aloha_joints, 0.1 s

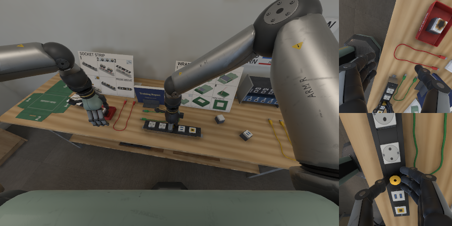R joints 115 1 -134 102 -43 17 -158, 477 -13 848, -1 -1 -100, 97 -23 -1, 23, tips 0 -22 146, 23 19 147, 0 19 147, -23 19 147. L joints 121 58 -124 112 -77 12 -33, 482 341 945, 0 -1 -100, 99 11 0, 89, tips 0 54 145, 23 -53 147, 0 -52 147, -23 -53 147. Torso joints 700. Base. Head 0 52. Camera 130 2 1420, 61 0 -79, 0 -100 0
[2.113, 1.009, -2.158, 1.950, -1.349, 0.218, -0.579, 0.70, 0.000, 0.054, 0.145, 0.023, -0.053, 0.147, 0.000, -0.052, 0.147, -0.023, -0.053, 0.147, 2.014, 0.016, -2.339, 1.788, -0.755, 0.294, -2.762, 0.19, 0.000, -0.022, 0.146, 0.023, 0.019, 0.147, 0.000, 0.019, 0.147, -0.023, 0.019, 0.147, 0.700, 0.000, 0.000, 0.000, 0.002, 0.908]

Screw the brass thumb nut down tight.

[2.113, 1.008, -2.158, 1.950, -1.348, 0.218, -0.579, 0.71, 0.000, 0.054, 0.145, 0.023, -0.053, 0.147, 0.000, -0.053, 0.147, -0.023, -0.053, 0.147, 1.972, 0.053, -2.277, 1.782, -0.834, 0.264, -2.414, 0.05, 0.000, -0.008, 0.140, 0.023, 0.014, 0.145, 0.000, 0.014, 0.145, -0.023, 0.014, 0.145, 0.700, 0.000, 0.000, 0.000, 0.002, 0.909]
